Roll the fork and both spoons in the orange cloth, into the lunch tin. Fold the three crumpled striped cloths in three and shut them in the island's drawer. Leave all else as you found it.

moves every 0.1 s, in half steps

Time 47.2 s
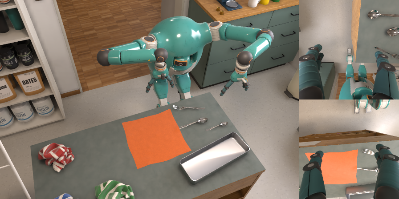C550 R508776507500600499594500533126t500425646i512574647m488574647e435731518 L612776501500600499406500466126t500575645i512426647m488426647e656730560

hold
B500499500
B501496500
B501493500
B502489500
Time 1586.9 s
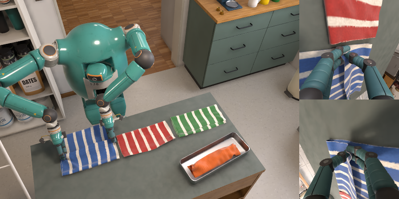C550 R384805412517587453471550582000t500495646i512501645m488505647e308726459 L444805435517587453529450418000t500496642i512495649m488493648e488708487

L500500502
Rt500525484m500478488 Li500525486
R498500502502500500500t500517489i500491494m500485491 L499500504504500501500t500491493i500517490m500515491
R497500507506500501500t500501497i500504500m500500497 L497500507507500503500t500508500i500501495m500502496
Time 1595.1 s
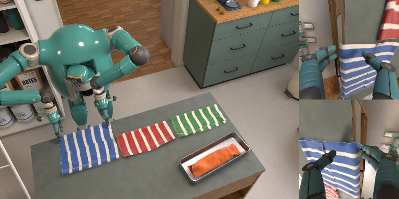C550 R371805446513592463469539587063t500459646i512539647m488540647e294730451 L432805470513592464531461413063t500541646i512461646m488460647e482703488

R498526502487500496500 L500524502487500496500e480524483
R500526502487500496500 L498526502489502496500
R500514502 L498516500493502497500
R500506500 L500506500
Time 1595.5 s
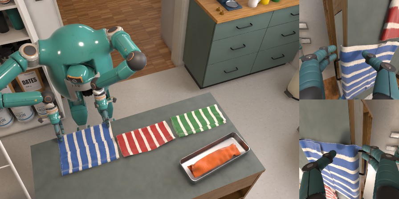C550 R372809446515589457470545584063t500459646i512539647m488540647e294735452 L432810470515589458530455416063t500541646i512461646m488460647e479709485

hold
R500500500
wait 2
Re496508503
Re489530508
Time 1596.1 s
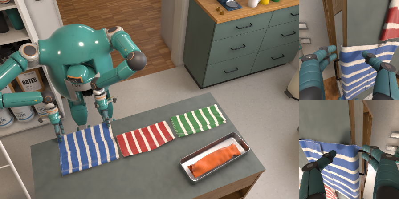C550 R372809446515589457470545584063t500459646i512539647m488540647e294736452 L432809470515589458530455416063t500541646i512461646m488460647e479709485

Re483548516
Re483554520
Re486554521
Re488558523
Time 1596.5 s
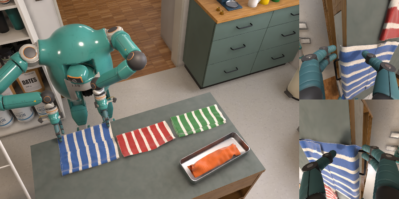C550 R372809446515589458470545584063t500459646i512539647m488540647e290747456 L432809470515589458530455416063t500541646i512461646m488460647e479708485

Re490560522
Re493560526
Re495562527
Re497560529
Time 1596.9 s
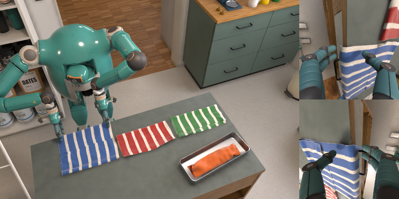C550 R372809446515589457470545584063t500459646i512539647m488540647e288760461 L432809470515589458530455416063t500541646i512461646m488460647e479708485

Re502562532
R498502502498500498500e501546526 L500502500498500498500
R498504509496500499500e497524517 L498504502496500499500
R500506512494498499500e501544528 L499508504494498499500
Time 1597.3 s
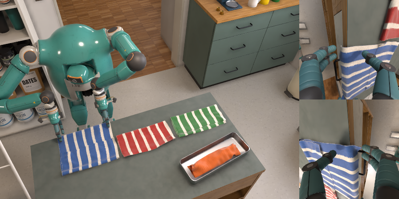C550 R371810447515589457471546584063t500459646i512539647m488540647e288770467 L432810470515589457530454416063t500541646i512461646m488460647e479710485

R500502510493498497500e507578556 L498506502493498497500
R493510507496502499500e504568554 L500510502496500499500
R494512501494502499500e497526525 L500510498496500499500
R500512498494500499500e493502507 L502510498495500497500
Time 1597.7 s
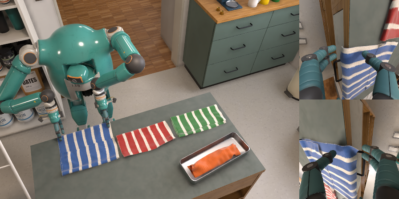C550 R371811448517587453471550582063t500459646i512539647m488540647e288781475 L432811470517587453530450419063t500541646i512461646m488460647e477712483

R502516500496500499500e493502507 L502512498495500497500
R502510498496500499500 L501508496494500499500
R501508496496500499500 L499508496
R502506491 L501506496
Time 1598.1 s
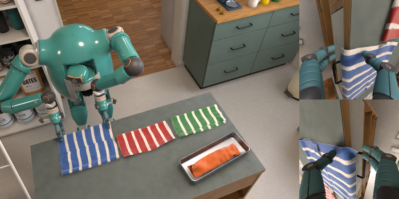C550 R371814448518585450471553580063t500459646i512539647m488540647e287781477 L432814470518585450529447420063t500541646i512461646m488460647e476715482

R504504489 L503502493
R506502487 L504500491
R506502487 L504500491
R505502485 L504502489
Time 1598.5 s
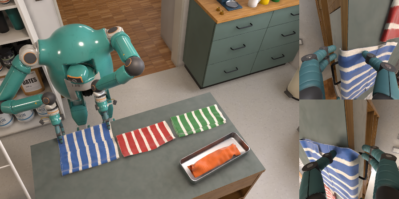C550 R372814445518584449472554580063t500460645i512539647m488540647e288781476 L432814468518585450529447420063t500541646i512461646m488460647e477715483

R505502485 L504502489
R503504485 L502502491
R504504487 L502500491
R502500489 L502496491
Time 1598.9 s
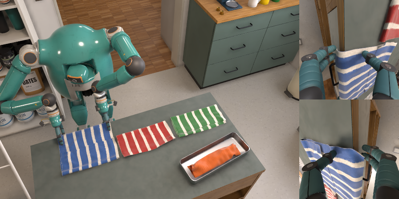C550 R373814443518584449471554579063t500459645i512539647m488540647e289781475 L433814466518585450529447420063t500541646i512461646m488460647e477715483

R502494491504500501500t500498501 L503492493502500500500
R501488496 L502488498502500502500
R502486498504500501500t500499500 L500488500504500501500e501480504
R500486500t500501500 L498488500
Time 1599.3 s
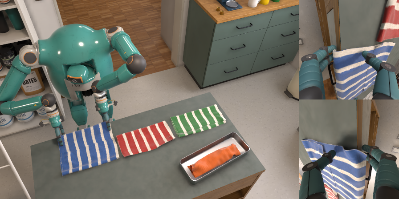C550 R373812442517586451471552581065t500458646i512539647m488540647e290779473 L433812466517586452529449419064t500541646i512461646m488460647e478712484

R500486498504500501500 L500486498502500502500
R500486498 L500486498504500501500
R502488498502500502500 L502488500504500501500
R502488500504500501500 L500488500504500501500
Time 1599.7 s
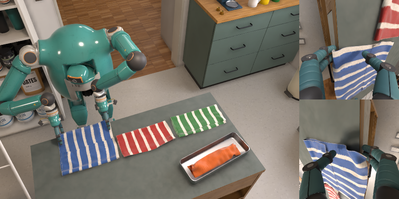C550 R373809441516587453471549582064t500459646i512539647m488540647e291778471 L433809465517587454529451418064t500541646i512461646m488460647e479708485

R502486498506500501500 L500488498505500503500
R500486498506500501500 L501486496505500503500
R500488498507500503500 L502486498506500501500
R502488498507500503500 L500486498506500501500
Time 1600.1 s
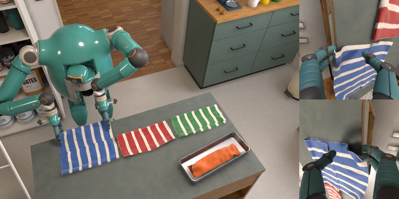C550 R373806441515589457470545584064t500459646i512539647m488540647e292776468 L434806465515589457530455416064t500541646i512461646m488460647e481705487

R502486498505500503500 L500488498507500503500
R500490498504500501500 L500492498e502484508
R500496500
R500500500500500500500
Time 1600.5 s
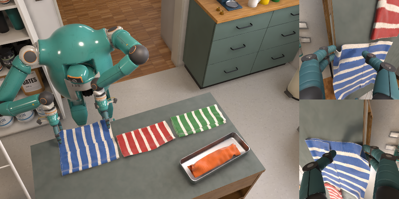C550 R373804441515591460470543585064t500459646i512539647m488540647e293775467 L433804465514590460531457415064t500541646i512461646m488460647e481702489

hold
R500500500
hold
Rt500501500i500498500m500498500 Lt500498500i500502500m500502500
R500502502t500505500i500495500m500495500 L500500502t500495500i500505500m500505500
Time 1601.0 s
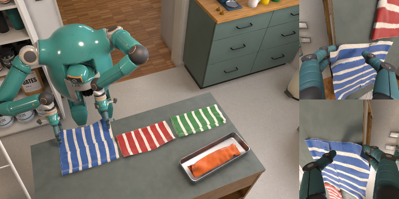C550 R373804441514590460470543585063t500459646i512539647m488539647e293775467 L433804465514590460531457415062t500540646i512461646m488461647e481702489

R499502504 L501502504502500500500
R499502504502500502500t500505500i500495500m500495500 L499502506t500495500i500505500m500505500
R499502504t500505500i500495500m500495500e504508501 L497502505502500502500t500495500i500505500m500505500
R499502504502500500500t500505500i500495500m500495500 L497502505t500495500i500505500m500505500
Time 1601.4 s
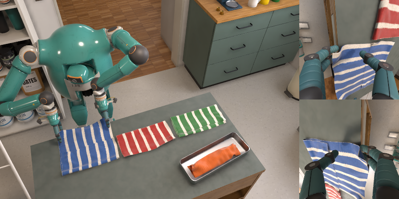C550 R373805442514591461469541586051t500465646i512533647m488533647e294776467 L433805466514591461531459414050t500534646i512467646m488467647e482702489

R499502504502500500500t500506500i500495500m500495500 L499502504t500495500i500505500m500505500
R499500504502500502500t500506500i500495500m500495500 L499500504502500500500t500495500i500505500m500505500
R499500504t500506500i500495500m500494500 L499502506t500495500i500505500m500505500
R499502504t500506500i500495500m500494500 L499502506502500502500t500495500i500505500m500505500
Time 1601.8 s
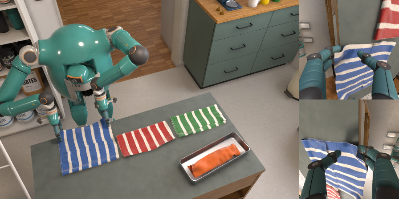C550 R373805443513592462469540586038t500472646i512527647m488527647e294776467 L433805467514592462531460414039t500528646i512473646m488473647e482703488

R497502505502500500500t500506500i500495500m500494500 L499502506502500502500t500494500i500505500m500506500
R497502505t500506500i500495500m500494500 L499502504t500494500i500505500m500505500
R499502504502500502500t500506500i500495500m500494500e497490494 L499502504502500500500t500495500i500505500m500505500
R499502506t500506500i500495500m500494500e496482489 L497502505t500495500i500505500m500506500
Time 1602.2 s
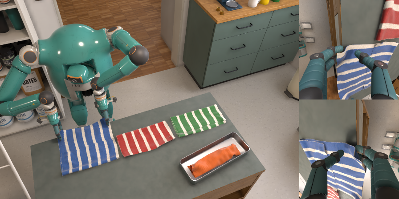C550 R372805444513592463469539587024t500479646i512522647m488520647e293775467 L432805468513592464531461413026t500522646i512478646m488478647e482703488

R499500504502502502500t500506500i500495500m500494500e494484489 L497502505502500502500t500495500i500504500m500506500
R499502504t500506500i500495500m500494500e497490494 L499502506t500495500i500504500m500506500
R499502504502500500500t500506500i500495500m500494500e498496498 L499500504502500500500t500495500i500504500m500506500
R499502506t500506500i500495500m500494500 L499502504502500500500t500495500i500504500m500506500
